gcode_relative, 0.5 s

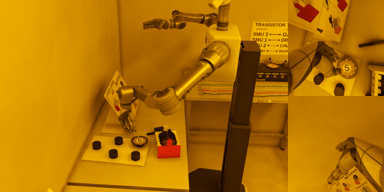R 502 -245 1419, 37 93 -8, 93 -37 4, 104, tips 9 -10 133, 25 112 135, 7 113 135, -11 113 131. L 514 328 946, -48 34 -81, -66 47 59, 29, tips 15 -28 134, 26 -73 135, 7 -73 135, -11 -43 71. Base. Camera 155 1704 1859, 19 -88 -44, -98 -20 -1

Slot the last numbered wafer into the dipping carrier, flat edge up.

T1 G91 G1 X0.1 Y-0.3 Z-0.1
T2 G91 G1 X2.7 Y-3.9 Z-45.8
